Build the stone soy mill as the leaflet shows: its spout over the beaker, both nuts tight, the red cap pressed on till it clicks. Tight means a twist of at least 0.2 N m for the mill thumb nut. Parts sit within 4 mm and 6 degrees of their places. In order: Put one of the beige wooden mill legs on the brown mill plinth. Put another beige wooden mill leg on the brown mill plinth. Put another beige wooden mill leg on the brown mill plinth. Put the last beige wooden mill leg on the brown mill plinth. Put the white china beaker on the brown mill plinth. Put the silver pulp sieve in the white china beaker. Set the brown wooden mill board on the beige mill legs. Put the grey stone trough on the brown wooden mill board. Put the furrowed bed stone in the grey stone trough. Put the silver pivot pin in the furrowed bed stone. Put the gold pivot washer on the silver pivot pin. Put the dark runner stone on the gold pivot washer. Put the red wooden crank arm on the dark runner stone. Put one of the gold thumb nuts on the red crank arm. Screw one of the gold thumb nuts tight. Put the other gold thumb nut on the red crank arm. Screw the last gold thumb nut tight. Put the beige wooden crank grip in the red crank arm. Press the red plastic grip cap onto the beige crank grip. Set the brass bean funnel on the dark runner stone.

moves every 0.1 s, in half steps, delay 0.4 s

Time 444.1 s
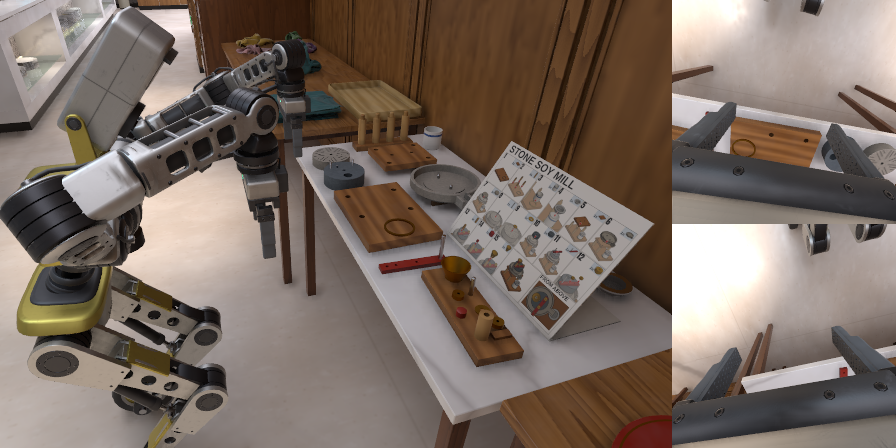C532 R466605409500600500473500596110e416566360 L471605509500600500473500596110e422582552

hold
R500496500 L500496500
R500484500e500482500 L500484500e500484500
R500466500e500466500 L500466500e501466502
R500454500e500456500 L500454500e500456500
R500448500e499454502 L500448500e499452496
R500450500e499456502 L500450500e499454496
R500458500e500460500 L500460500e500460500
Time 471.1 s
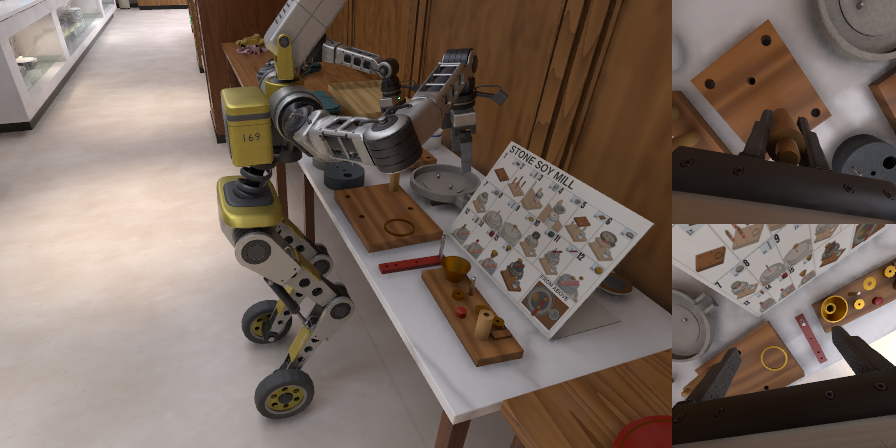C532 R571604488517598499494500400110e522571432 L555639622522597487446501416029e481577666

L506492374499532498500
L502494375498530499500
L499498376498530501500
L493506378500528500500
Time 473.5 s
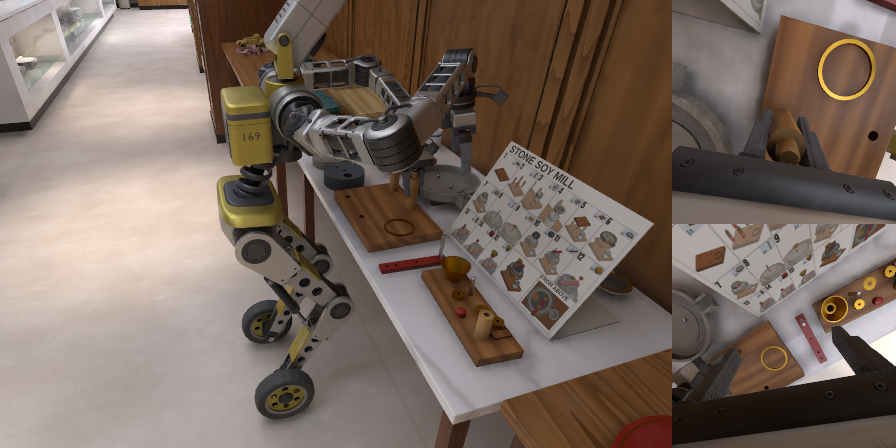C532 R571604488517598499494500400110e522571432 L555653533508596475405500470029e524583611

hold
hold
L500496500
L500472500
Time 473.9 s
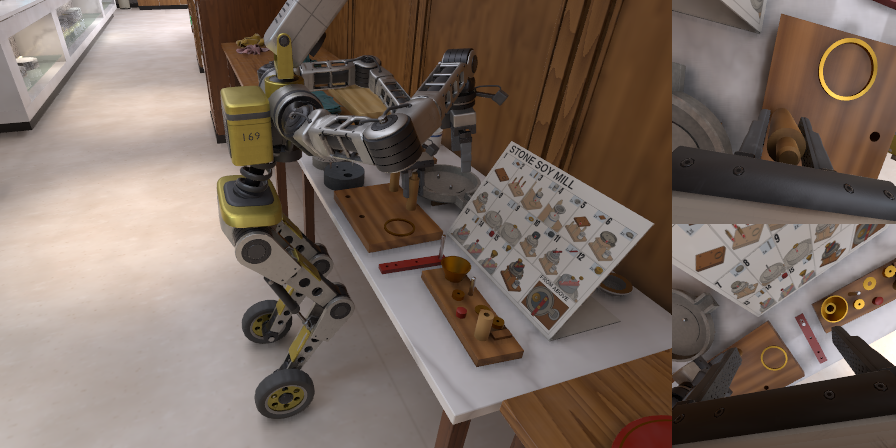C532 R571604488517598499494500400110e522571432 L555653533508596475405500470045e524584611

L500440500
L501410504
L499398513500498500511
L499418550500492500500
L501452589501484502500
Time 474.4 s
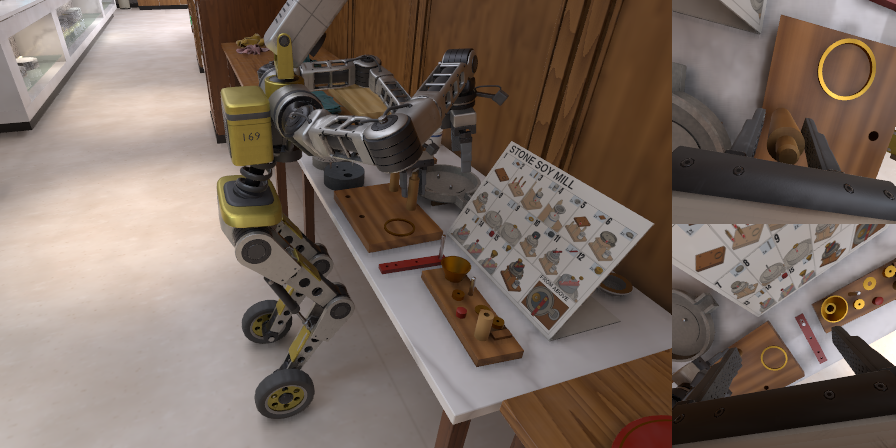C532 R571604488517598499494500400110e522571432 L555653533508596475405500470045e523582612

L503480613501478502500
L500496620500476500500
L501500622500474500500e449492590
L501500622501472502500
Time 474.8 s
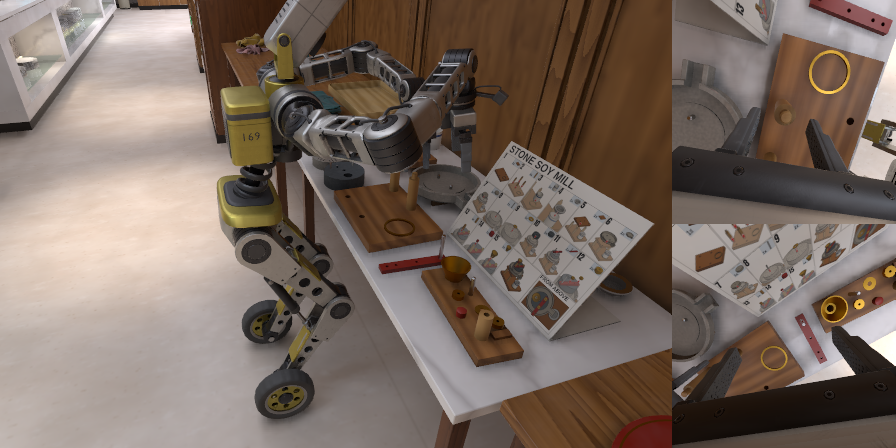C532 R571604488517598499494500400110e522571432 L555632537510596475406501467056e521573617

L501502622501472502500
L501504622502472501500
L501504622502470499500
L500502620500470500500
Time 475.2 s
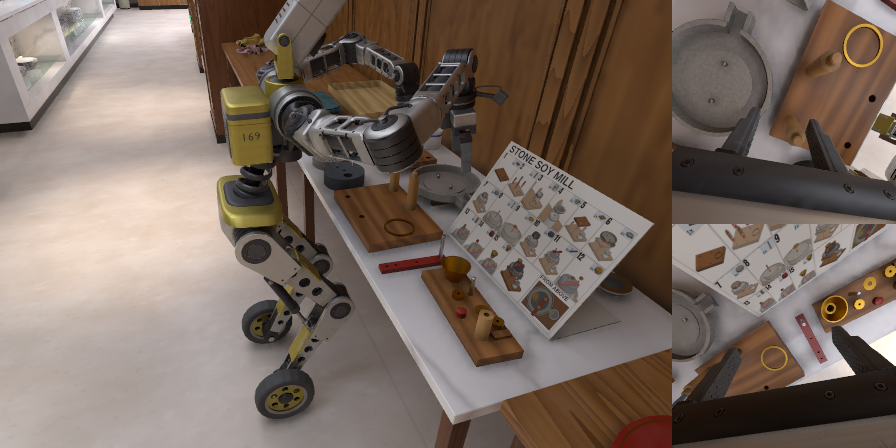C532 R571604488517598499494500400110e522571432 L556629563514596477413501451056e511570638

L501502622501472502500e436506548
L501504622502472501500e438508541
L501502622502470499500e439512537
L501504622500470500500e446508529
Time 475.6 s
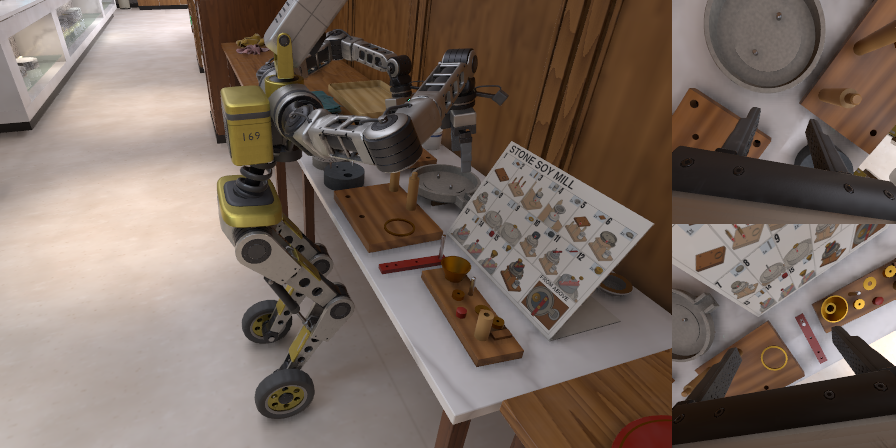C532 R571604488517598499494500400110e522571432 L556629590518596480426500433056e497572654

L501504622500470500500
L501502622501472502500
L501502622501474502500
L501502622502474499500
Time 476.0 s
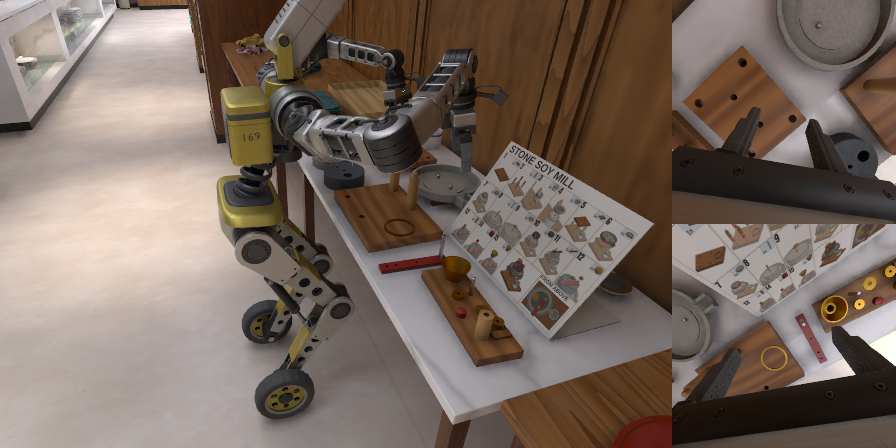C532 R571604488517598499494500400110e522571432 L556630617522596485443500418056e483574664

L499504620502476499500
L499504616502480499500
L501506591502486499500
L500508562500490500500
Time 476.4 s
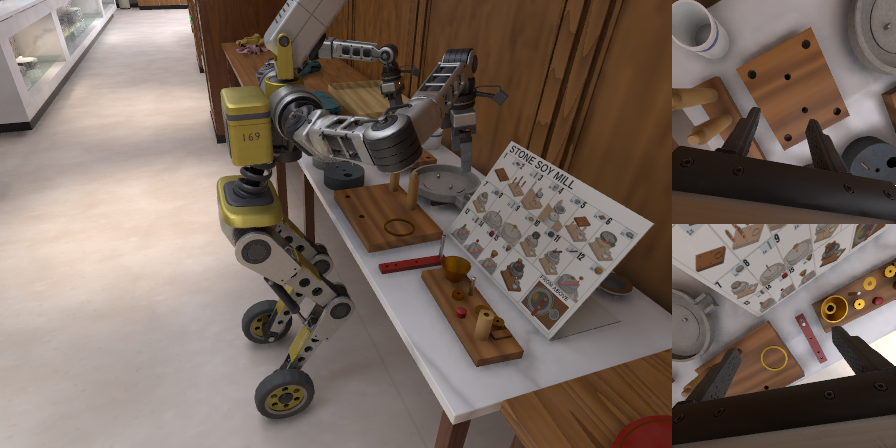C532 R571604488517598499494500400110e522571432 L556630644524597489462499408056e474577669

L500506531
hold
L501498498502500499500
hold
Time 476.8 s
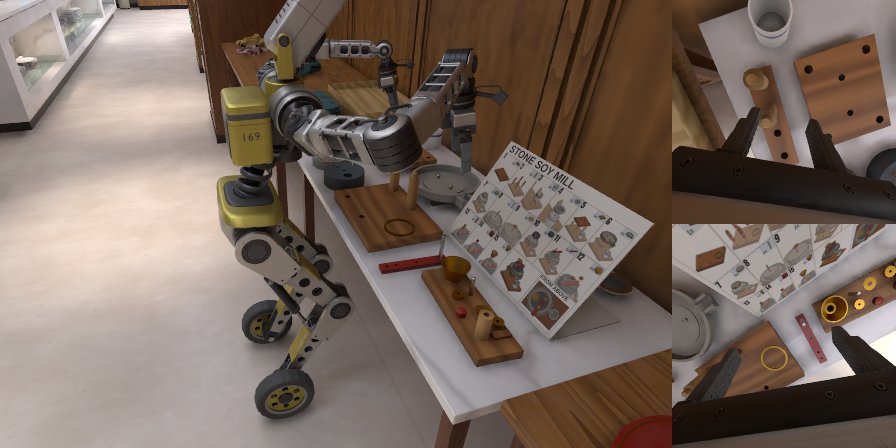C532 R571604488517598499494500400110e522571432 L556631667525597494476500403056e470579670

hold
L500522500e500500500
L499548498e498506501
L499566498
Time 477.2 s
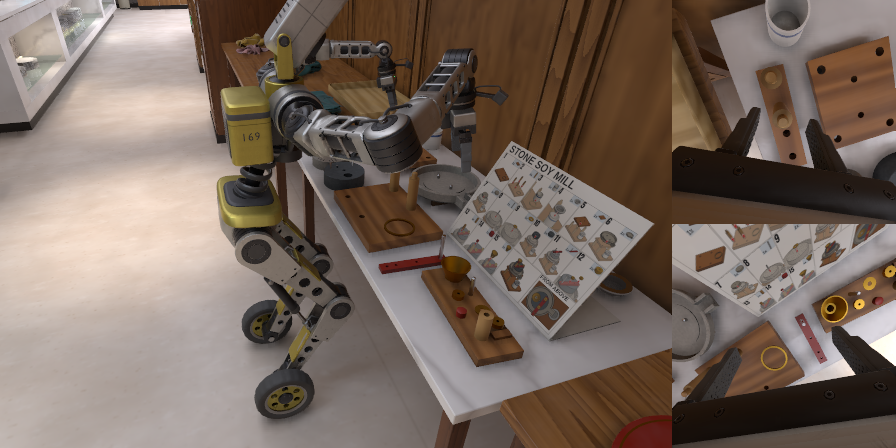C532 R571604488517598499494500400110e522571432 L556632672525597494478500402056e470580670

L500572500
L498568501
L498556501
L500540500
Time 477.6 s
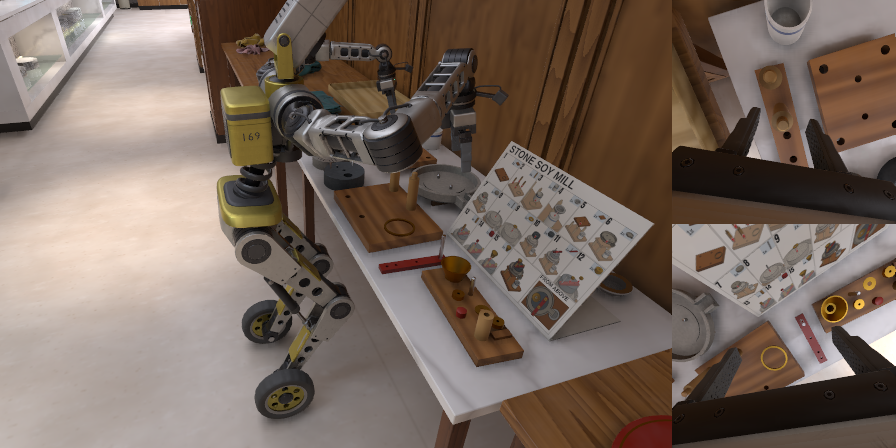C532 R571604488517598499494500400110e522571432 L556637672526597495478500402056e470580670

L500526500
L500512500
L500504500
hold
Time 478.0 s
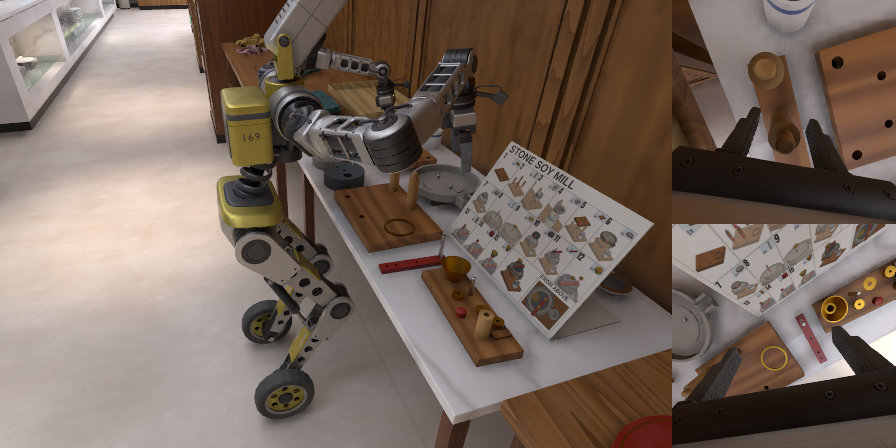C532 R571604488517598499494500400110e522571432 L556652672525597495478500402056e471585670

L500500500500500500460
L500500500500500500460
L500500500500500500460
L500500500500500500471
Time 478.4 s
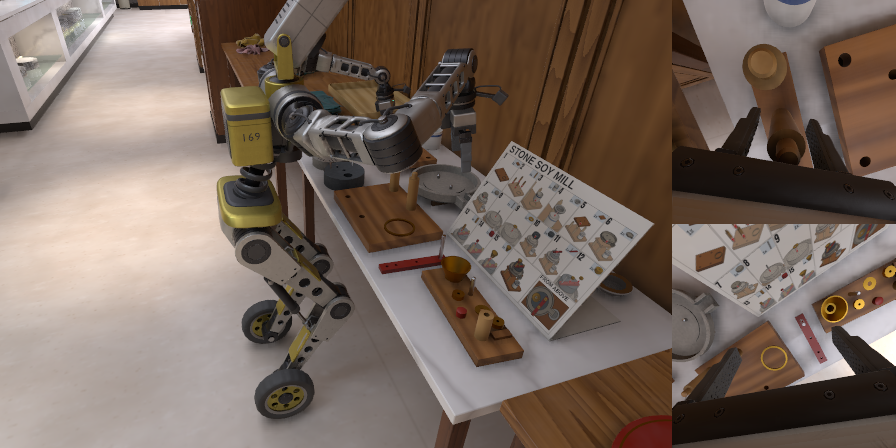C532 R571604488517598499494500400110e522571432 L556655672525597495478500402056e472586670

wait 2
L500478500
L498454494500504500500
L487442466500520500500
L475446436500540500500
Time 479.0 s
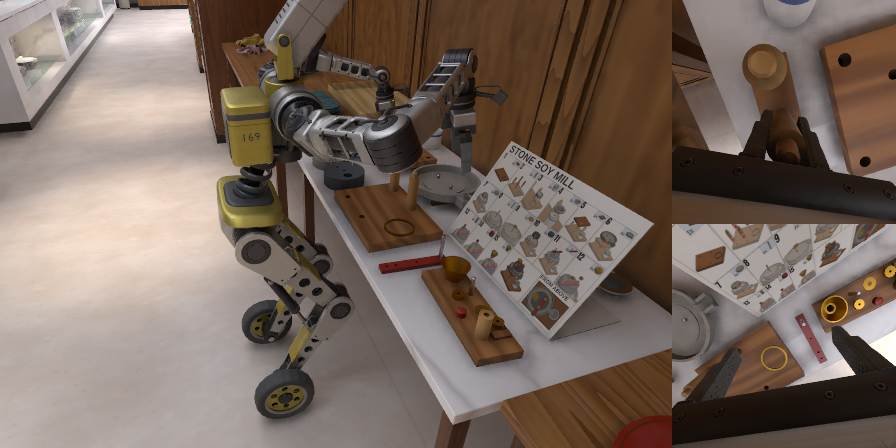C532 R571604488517598499494500400110e522571432 L556655672525597495478500402029e472586670

L468460417500556500500
L466476410499564502500
L467488414499568502500e498494501
L469494421500568500500e504494499
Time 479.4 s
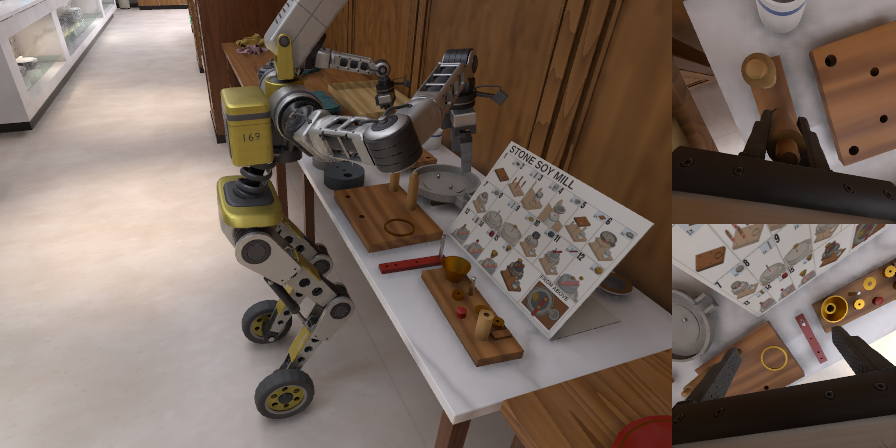C532 R571604488517598499494500400110e522571432 L556649671525597494475500403029e470584671

L469498428500568500500e506498498
L469498428498568501500e512500497
L469498428498568501500e517498495
L471498429500568500500e521498494
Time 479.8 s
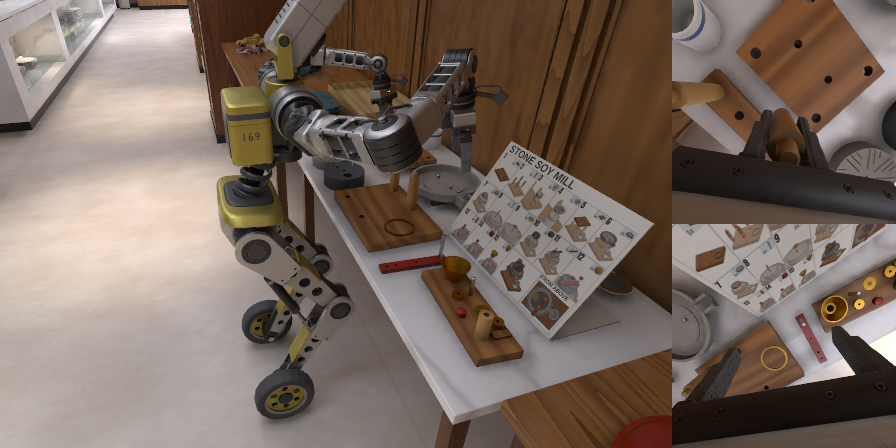C532 R571604488517598499494500400110e522571432 L548641651519597483432500427029e466582671

L469498430501568502500e525498493
L469496430501568502500e532494489
L470496431500568500500
L470498431498568501500
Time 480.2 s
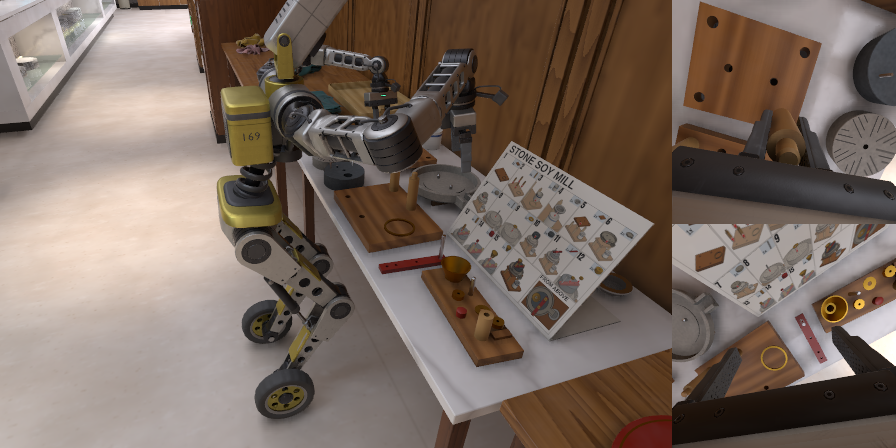C532 R571604488517598499494500400110e522571432 L541640634508597475404500471029e468582671

L470498431498568501500
L470498431500566500500
L470498433500566500500
L470498433501568502500e556488469
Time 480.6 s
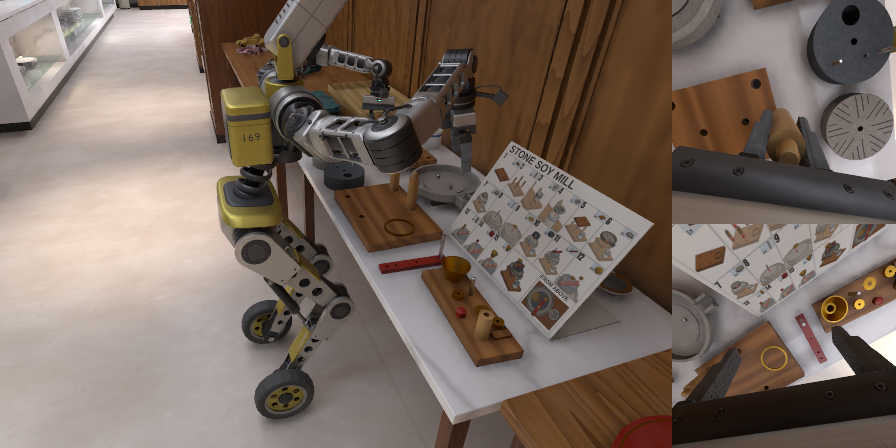C532 R571604488517598499494500400110e522571432 L534640619494597475403500523029e475581669

L470498433500568500500
L473498435500566500500
L473500435498566501500
L473500435498568501500
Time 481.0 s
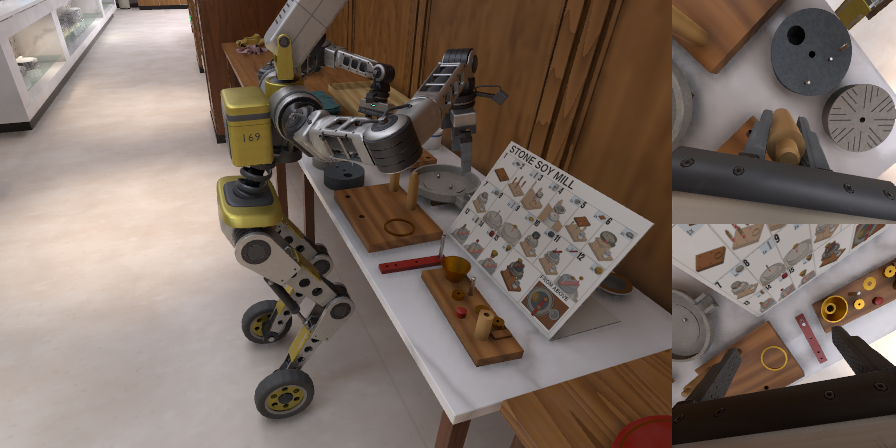C532 R571604488517598499494500400110e522571432 L527639604483597481427500568029e485581664

L473500435500568500500e559496443
L473500435500566500500e559492433
L474500434500566500500e554494432
L474502432500566500500e553496420
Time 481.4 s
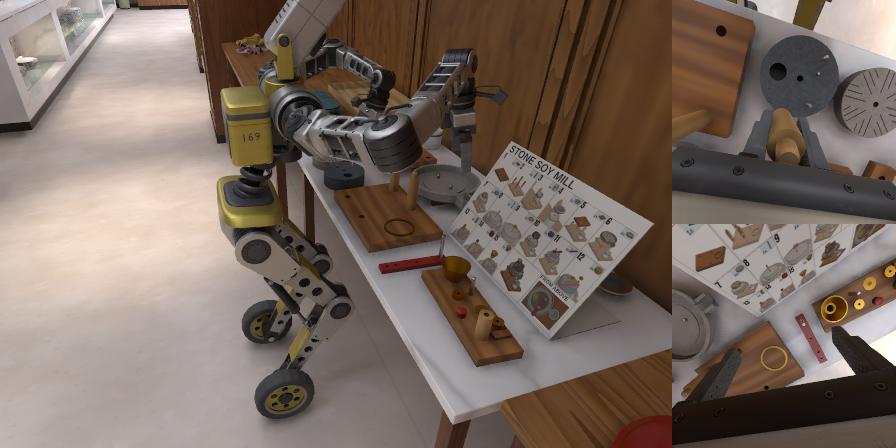C532 R571604488517598499494500400110e522571432 L521639589475597492471500596029e498579655

L471514421500564500500
L468526411500560500500
L471528421498546501500
L476522442498532501500
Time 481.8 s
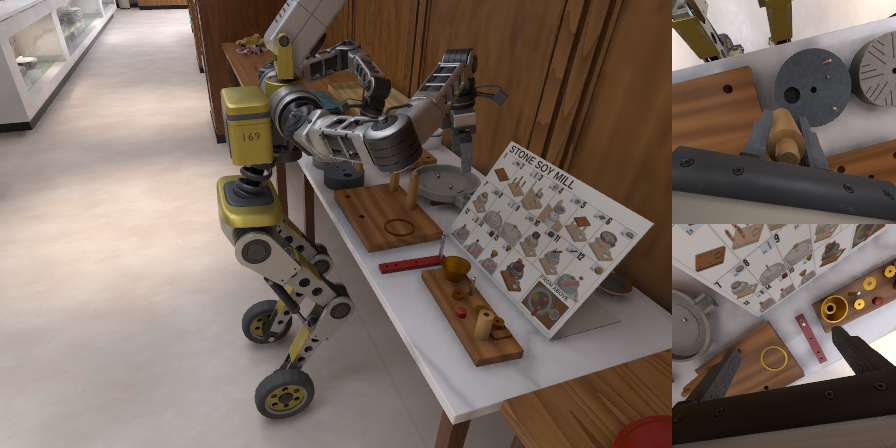C532 R571604488517598499494500400110e522571432 L515639575475597506522500597029e511578641

L488512470498516501500
hold
L500500500
hold
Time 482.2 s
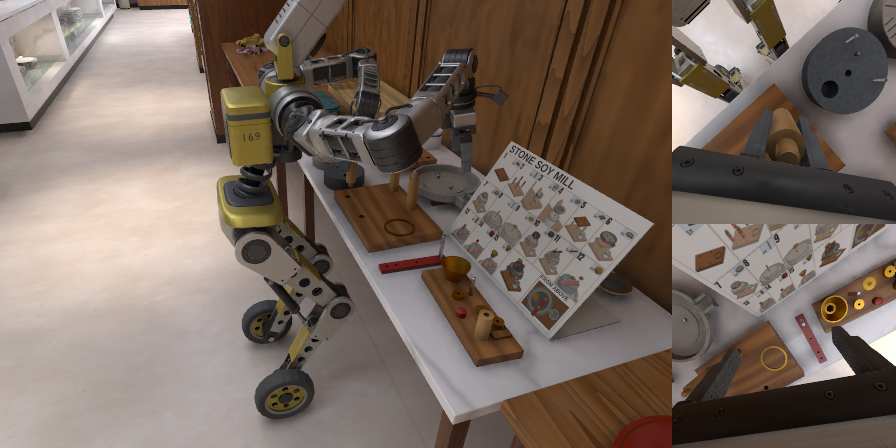C532 R571604488517598499494500400110e522571432 L508644557480596517562500578029e521580620

L500502500
L499510498
L499518498
L500524500
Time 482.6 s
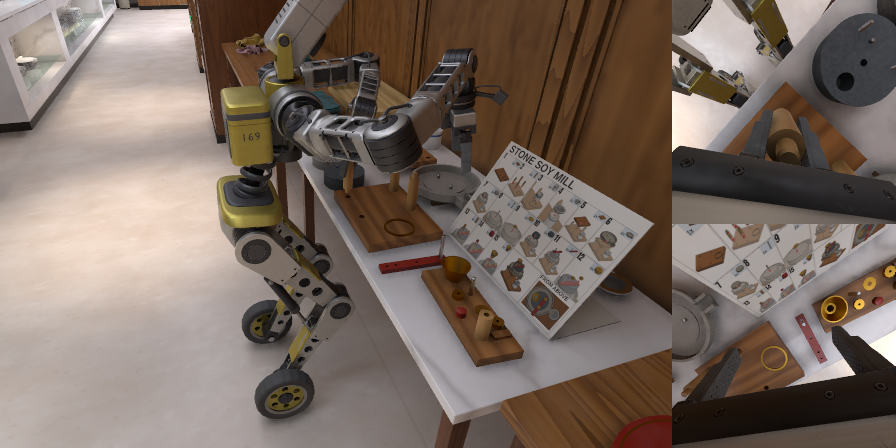C532 R571604488517598499494500400110e522571432 L507645553481597517567500574029e523582615

L500524500
L500524500
L498522499
L499514498500500500500
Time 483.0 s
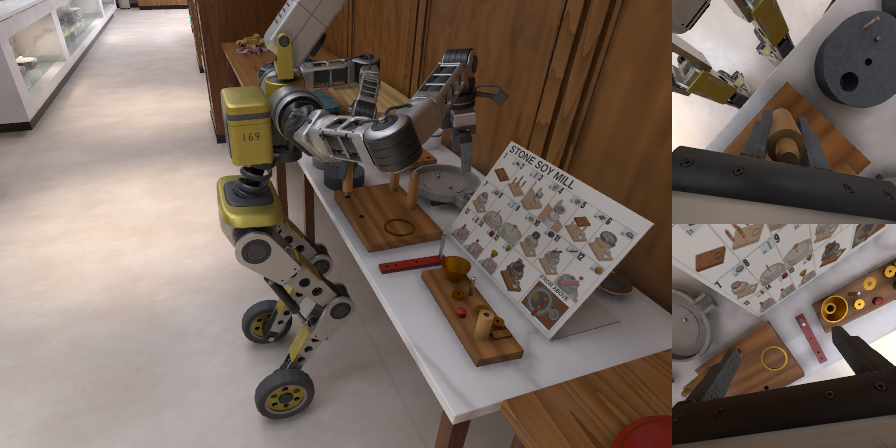C532 R571604488517598499494500400110e522571432 L506648553481597517567500574029e523583615

hold
hold
L498502501500500500516
hold
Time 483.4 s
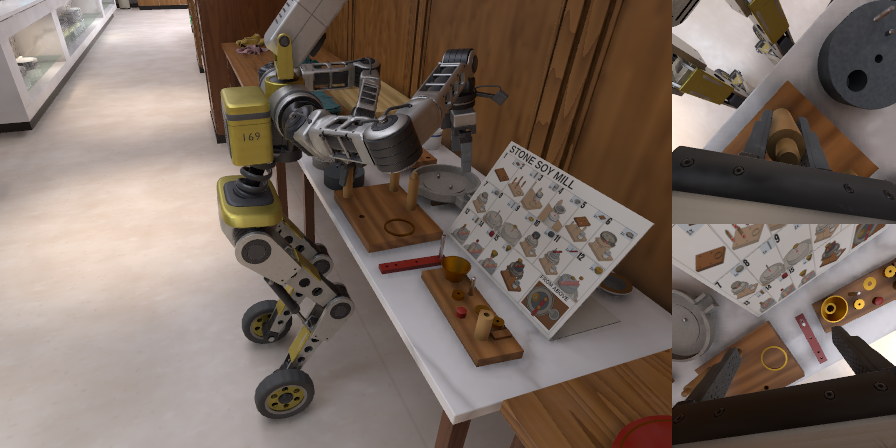C532 R571604488517598499494500400110e522571432 L507653553481597518567500574029e523586614

hold
hold
L502484499
L502456499
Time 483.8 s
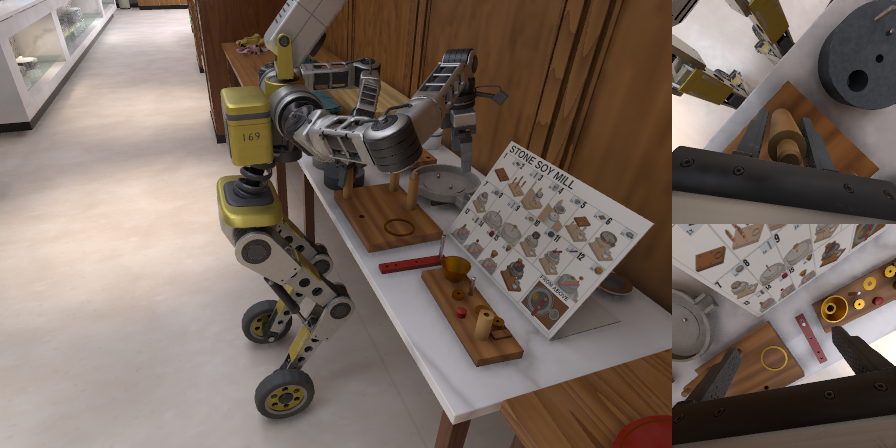C532 R571604488517598499494500400110e522571432 L506653553481597518567500574038e523586614

L500426500
L501400502
L510404522500492500511e484444527
L524434554502480499500
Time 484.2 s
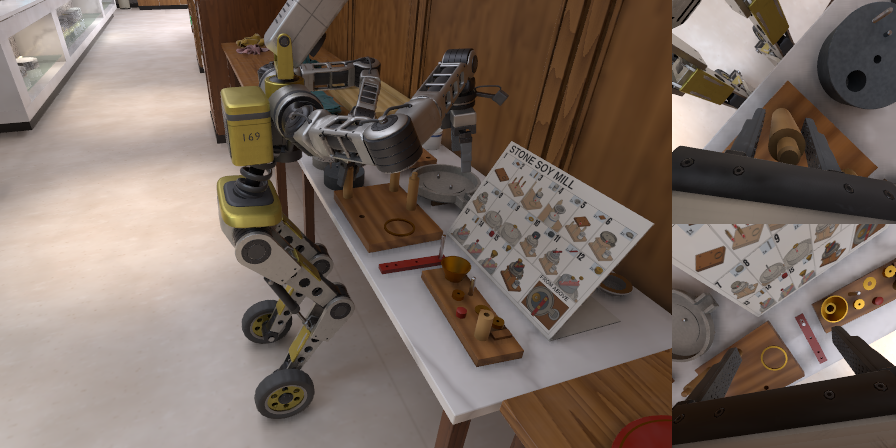C532 R571604488517598499494500400110e522571432 L506651553481597518567500574045e523585614

L534466576506464498500
L538488581508448498500
L537498579508438500500
L537502577507434502500
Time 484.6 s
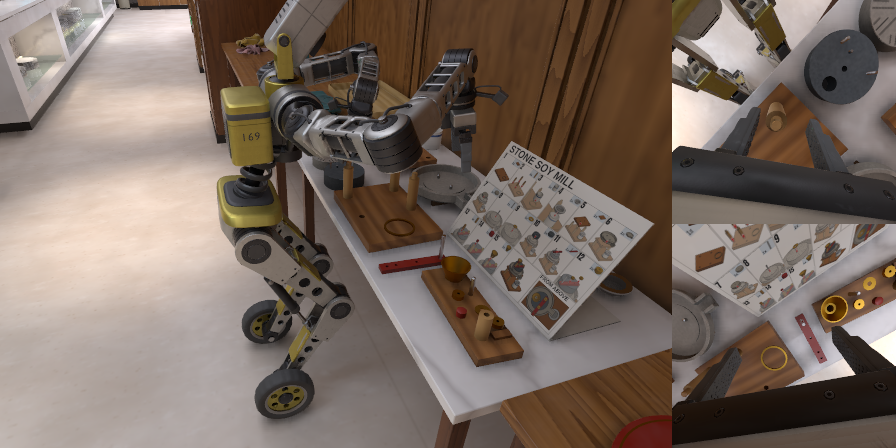C532 R571604488517598499494500400110e522571432 L508632556481597517564499577056e521575617

L537502577507436504500
L536502575508436506500e457500557
L536500575506436507500e457500550
L536500575504436507500e457506549
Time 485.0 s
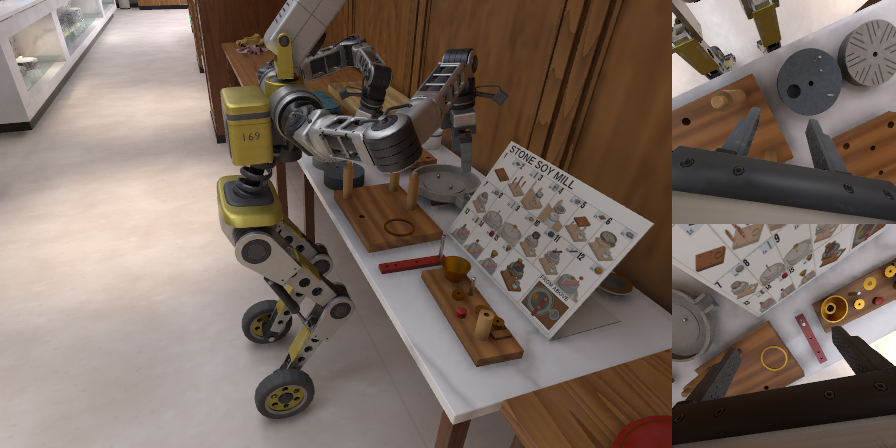C532 R571604488517598499494500400110e522571432 L516629574475596513528495596056e514573635

L536502575502436508500e458510544
L536502573502436506500e460508537
L538502573500436506500
L540500572498436507500
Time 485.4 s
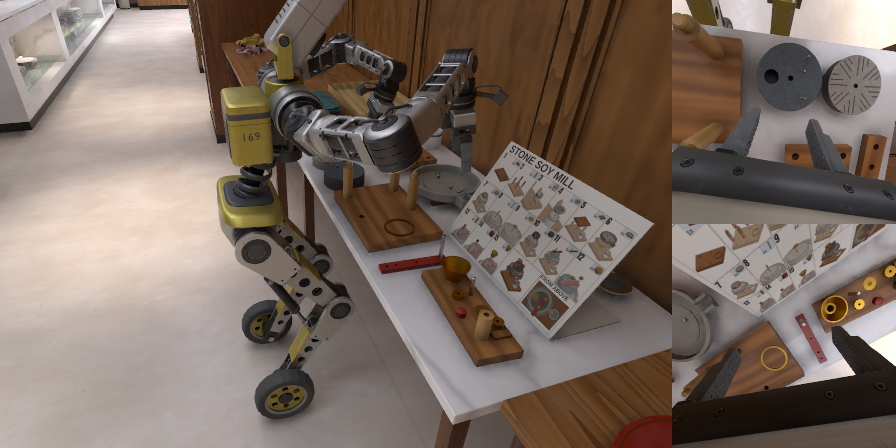C532 R571604488517598499494500400110e522571432 L525629591467594502479491597056e504574648

L540502572495438505500
L542502572495438503500
L542502572494436502500
L544502573494436500500
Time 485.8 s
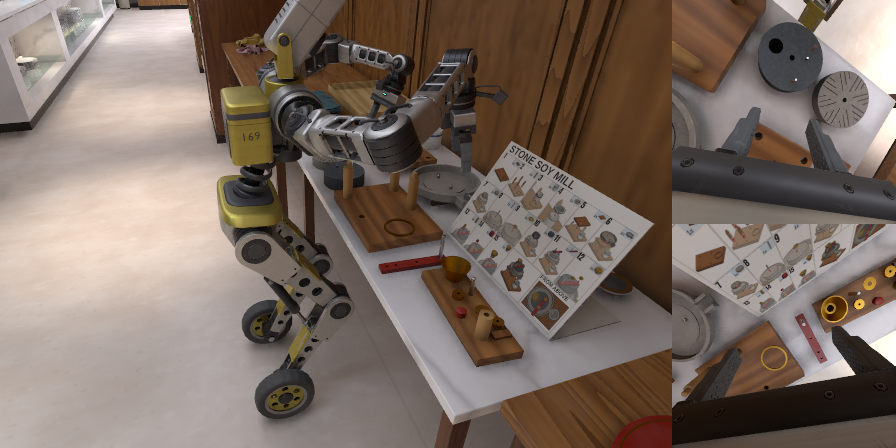C532 R571604488517598499494500400110e522571432 L532629605465593487440489579056e495576657

L546500573493436498500e473504515
L547500575493436498500e474502513
L547500577495436495500e476504512
L548502578496436493500
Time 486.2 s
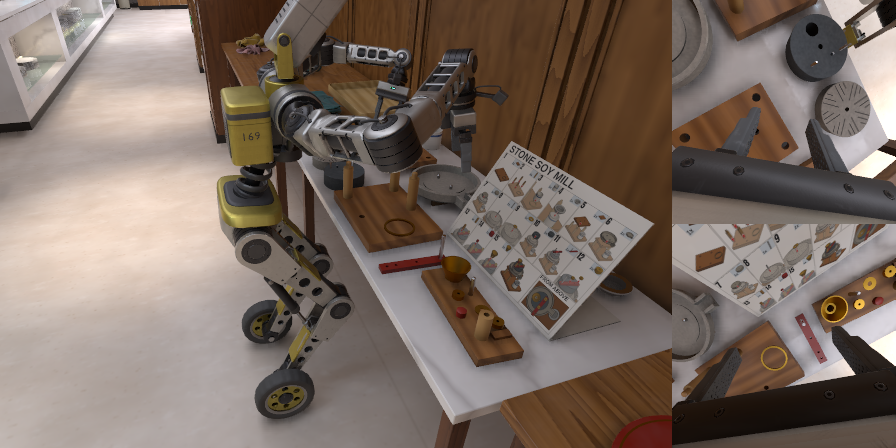C532 R571604488517598499494500400110e522571432 L542630623475590465408489537056e488579663

L550502582498436492500
L553502590498436492500
L555502597500438492500
L559502605502440491500
